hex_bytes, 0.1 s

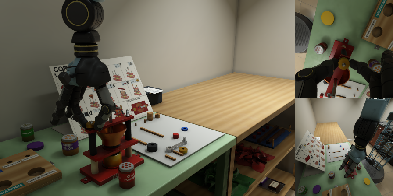R -154 261 674, -1 100 0, -90 0 44, 22, tips 0 -24 175, 30 102 174, 0 21 177, -30 104 173. Camera 431, 0 28 96, 100 1 0

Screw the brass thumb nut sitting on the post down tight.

80080080080B7FE922F4F80082B7E18008008008007C77C7800800800
